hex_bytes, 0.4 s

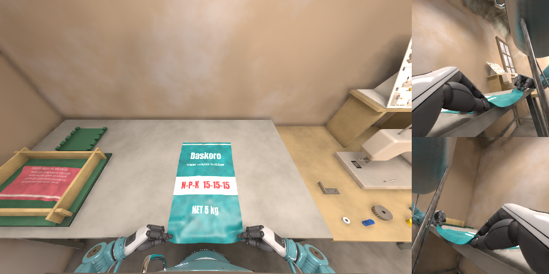R 133 614 81, -88 48 6, -35 -73 59, 0, tips 15 44 125, 16 57 127, 6 45 63. L -138 612 83, 88 48 5, -36 73 -57, 0, tips 16 -43 126, 17 -55 127, 6 -45 63. Base. Head 0 46. Camera 610, 0 72 70, 100 0 0

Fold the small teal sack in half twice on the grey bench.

76AACE7159ED79EA5AFFB80080080080080080080080080075E53672B61C7A0578FFF800800800800800800800800800800800800800800
